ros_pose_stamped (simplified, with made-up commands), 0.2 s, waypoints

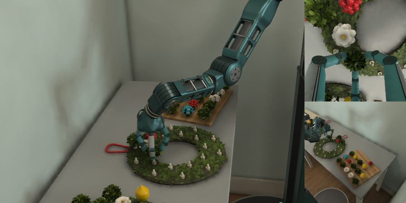R 499 310 922, 0 0 -100, -91 42 0, 50, tips 0 -32 152, 29 17 152, -29 17 152. Base. Camera 331 1445 1695, 12 -88 -45, -99 -10 -7
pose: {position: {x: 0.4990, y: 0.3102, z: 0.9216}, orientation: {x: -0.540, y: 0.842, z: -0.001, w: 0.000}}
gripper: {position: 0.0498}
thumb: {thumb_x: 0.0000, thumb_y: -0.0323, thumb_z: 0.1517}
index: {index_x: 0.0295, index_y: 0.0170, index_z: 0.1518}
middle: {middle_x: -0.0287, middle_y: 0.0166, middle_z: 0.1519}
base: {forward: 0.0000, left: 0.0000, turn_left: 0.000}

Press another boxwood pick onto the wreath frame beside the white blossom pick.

pose: {position: {x: 0.4990, y: 0.3104, z: 0.9165}, orientation: {x: -0.540, y: 0.842, z: -0.001, w: 0.001}}
gripper: {position: 0.0348}
thumb: {thumb_x: 0.0000, thumb_y: -0.0076, thumb_z: 0.1407}
index: {index_x: -0.0017, index_y: -0.0015, index_z: 0.1345}
middle: {middle_x: 0.0026, middle_y: -0.0020, middle_z: 0.1344}
base: {forward: -0.0001, left: 0.0000, turn_left: 0.000}
